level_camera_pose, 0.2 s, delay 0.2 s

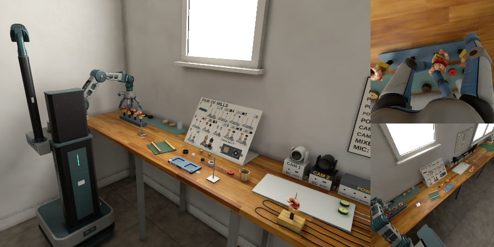R -490 577 2078, -1 100 3, 14 -3 99, 11, tips 0 -15 157, 102 0 154, 0 15 157, -102 0 153. Base. Camera 1558, 1 33 94, 100 -2 0
R377644769499600503514497599011t500500500i500500500m500500500r500500500 B500500500

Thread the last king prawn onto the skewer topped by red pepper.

R377643769499600503514497599017t500498499i501500500m500502500
